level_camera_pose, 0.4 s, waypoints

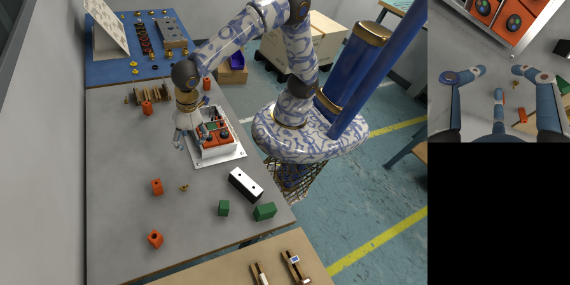R -46 586 496, 0 100 0, 40 0 -91, 52, tips 0 -34 146, 29 17 146, -30 17 146. Base. Camera 705, 5 77 64, 100 -7 0
R489646374500600500540500409052t500500500i500500500m500500500 B500500500

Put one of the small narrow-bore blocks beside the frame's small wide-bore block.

R468651343499600500545500410052t500501500
